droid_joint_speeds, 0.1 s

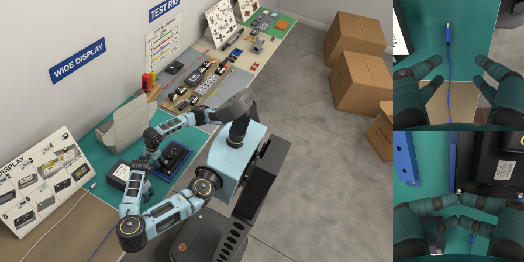R joints 61 6 -74 88 -121 99 71, 419 50 49, 1 0 -100, -100 -7 0, 0, tips 19 -7 109, 19 8 108, -19 6 108, -19 -6 108. L joints 99 72 -112 134 -98 79 -116, 344 241 83, 0 0 -100, -100 -2 0, 47, tips 19 32 131, 19 -32 131, -19 -32 131, -19 32 131. Torso joints 675. Base. Camera -96 766 1299, 26 -62 -74, -86 -49 11

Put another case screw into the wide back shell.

[0.00, 0.00, 0.00, 0.01, 0.00, 0.00, 0.06, 1.00, 0.000, 0.000, 0.000, 0.000, 0.000, 0.000, 0.000, 0.000, 0.000, 0.000, 0.000, 0.000, 0.00, 0.00, 0.00, 0.00, 0.00, 0.00, 0.00, 0.58, 0.000, 0.000, 0.000, 0.000, 0.000, 0.000, 0.000, 0.000, 0.000, 0.000, 0.000, 0.000, 0.000, 0.000, 0.000, 0.00]
